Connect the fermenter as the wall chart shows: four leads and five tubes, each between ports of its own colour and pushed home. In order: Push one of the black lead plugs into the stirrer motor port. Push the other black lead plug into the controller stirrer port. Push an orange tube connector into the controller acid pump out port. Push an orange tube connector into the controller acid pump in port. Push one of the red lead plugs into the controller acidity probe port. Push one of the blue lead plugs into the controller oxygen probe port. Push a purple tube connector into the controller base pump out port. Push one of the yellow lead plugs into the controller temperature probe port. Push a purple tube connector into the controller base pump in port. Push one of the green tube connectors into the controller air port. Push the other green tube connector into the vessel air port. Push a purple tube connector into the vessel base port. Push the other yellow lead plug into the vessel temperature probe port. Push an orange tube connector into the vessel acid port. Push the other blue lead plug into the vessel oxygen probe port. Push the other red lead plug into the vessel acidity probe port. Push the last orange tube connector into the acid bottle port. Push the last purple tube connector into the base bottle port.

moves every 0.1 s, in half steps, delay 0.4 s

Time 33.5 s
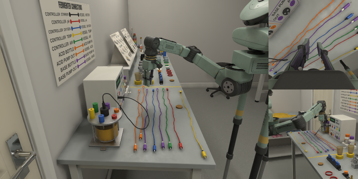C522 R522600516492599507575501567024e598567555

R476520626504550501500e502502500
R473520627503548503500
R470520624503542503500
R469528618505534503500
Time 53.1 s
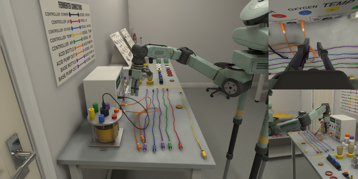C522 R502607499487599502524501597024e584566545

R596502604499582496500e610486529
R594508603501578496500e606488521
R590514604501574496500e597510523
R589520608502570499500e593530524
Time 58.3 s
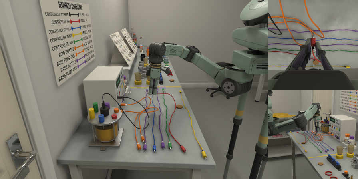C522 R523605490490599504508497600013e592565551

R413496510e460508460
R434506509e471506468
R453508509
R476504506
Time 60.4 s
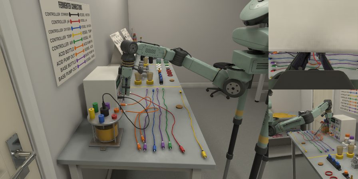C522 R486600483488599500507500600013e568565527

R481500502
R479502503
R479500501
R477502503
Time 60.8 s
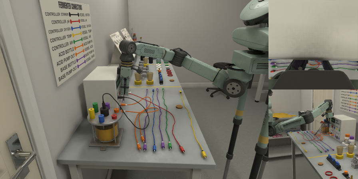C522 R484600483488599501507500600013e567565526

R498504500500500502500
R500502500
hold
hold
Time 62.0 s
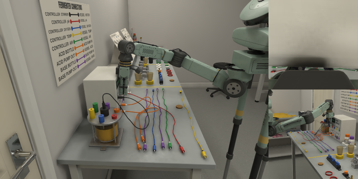C522 R483600483488599500506500600013e566565525

R500496498500500500500
R515472497
R538452495500504500500
R579464496500516500500e544472541
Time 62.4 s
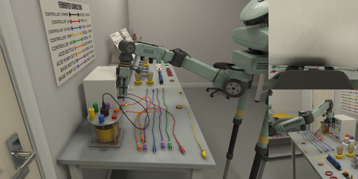C522 R483600483487599500506500600023e566566525

R609496500499530498500e561478564
R619520527497546497500e575488580
R610524555497556495500e583494582
R596524587497566495500e590496577
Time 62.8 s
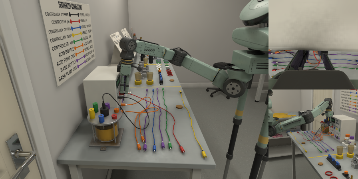C522 R486595482487599501507500600024e568563526

R580520604497570495500e593496568
R570520618497576495500e595496558
R563518622499580496500e593496549
R550520623499578496500e583498539
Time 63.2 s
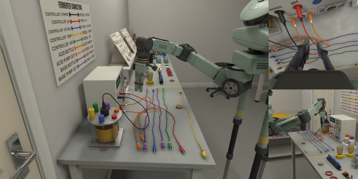C522 R508597487488599503536501593024e583560541

R541524627500576498500e579500531
R532526631502572499500e568502525
R526526632504568501500e557506520
R518528632504560501500e545510517
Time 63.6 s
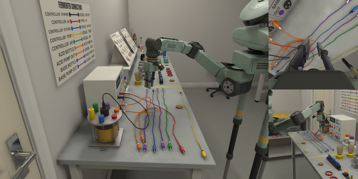C522 R523601510492599507577502563024e602559554

R513534625504550501500e534514514
R510550605502536500500e525522514
R505562573502518500500e517528514
R501568537502506500500e509528513
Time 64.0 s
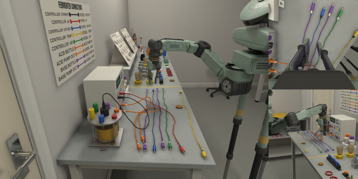C522 R531606536497599510599501517024e617560560

R499556512e504524509
R500536500
hold
hold
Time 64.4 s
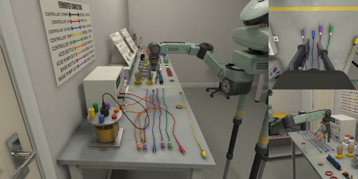C522 R533615558500599511599501490024e622565563

hold
R500494500500500498500
R500490500501500496500
R500492500
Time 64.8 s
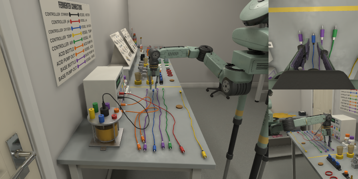C522 R533623559500599512599502489024e623568564

hold
hold
R501510502
R501522504502498500500
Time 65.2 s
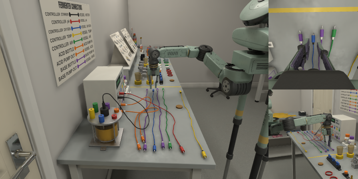C522 R533622559501599513599500489024e622567564

R501532504
R500532502
R500526500
R500520500
R500514500
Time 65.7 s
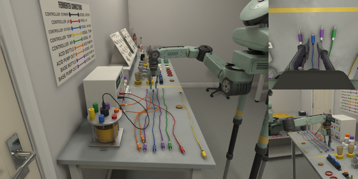C522 R533624560501599513599500490024e622568564

R500510500500500500476
hold
R500502500
hold
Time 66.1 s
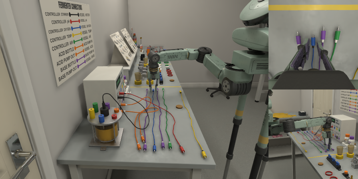C522 R533629560501599513600500490024e622571565

hold
hold
R500496500500498498500
R500476500500482498500e501484496
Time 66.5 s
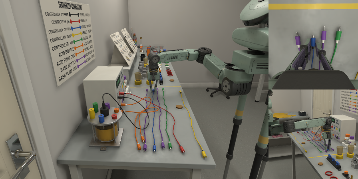C522 R533631560501599513600500490014e622572565

R499450498499462498500e501478494
R493436494497440495500e498480493
R486436488498426493500e487486493
R478444480498416491500e477490492
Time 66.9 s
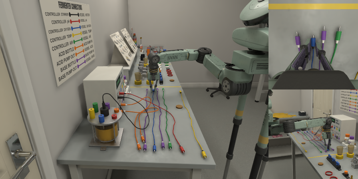C522 R533630560501599514600500491013e622572565

R471452475500414492500e469494491
R466460471499414494500e465496490
R462462468499414494500e464498489
R463462466499416496500e462498489
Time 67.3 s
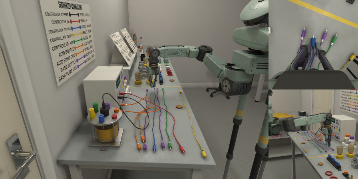C522 R532619559499599512596497529013e621568564

R458460461499414498500e456498485
R449456449500426500500e450490478
R438452432500440502500
R434458416497466505500
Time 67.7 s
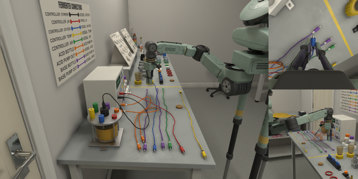C522 R525610553497599510562493578013e614567562

R434472406494486509500
R438490399494498509500e442494466
R443500394494500507500e443494462
R446506390497500505500e440496457
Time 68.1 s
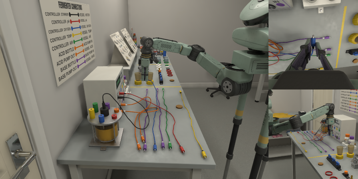C522 R515601543494600507514494599013e604565557

R450510391497500505500e441502455
R457508399e447500456
R465508413e453500458
R475506434e465498465
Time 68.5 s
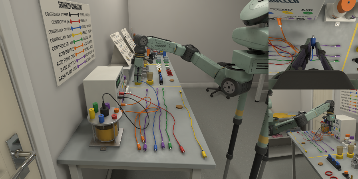C522 R502597523488599503508498600013e591564550

R481504450
R490500473
hold
hold
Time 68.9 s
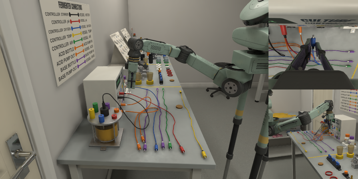C522 R493599502487599502508499600013e579564540

hold
hold
hold
R496500501500498500500
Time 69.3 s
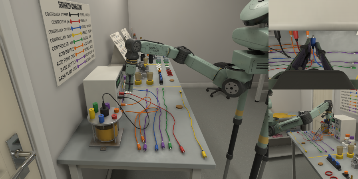C522 R491600495486599502508500600013e575564536

R491500504
R487502503
R487502501
R487500501
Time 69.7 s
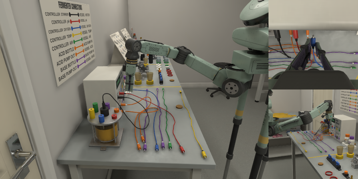C522 R491600496486599501508500600013e575564536

R489498502
R489500502
R487500501
R487500501
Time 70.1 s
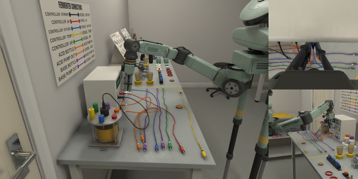C522 R488600496486599501508500600013e574564535

R485500501
R483500502
R481500502
R479502503
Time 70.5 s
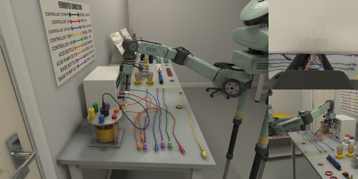C522 R486600496487599501507500600013e572565533

R481502502
R477500503
R498502500500500500500
R500502500501500504500
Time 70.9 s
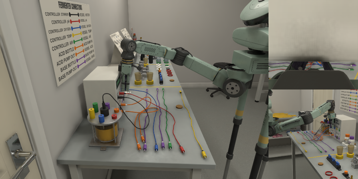C522 R485600496488599501507500600013e571565532

hold
hold
hold
hold
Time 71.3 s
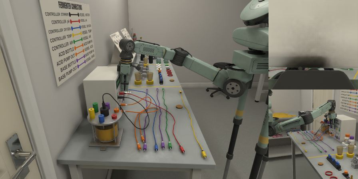C522 R484600496489599501507500600013e570565530

hold
R500500500500500502511
hold
hold
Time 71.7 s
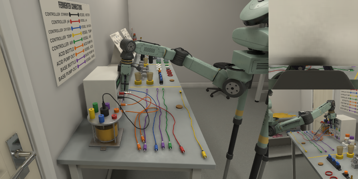C522 R484600496487599502507499600013e570565531

hold
R502496500
R514474501
R534454506500504500500
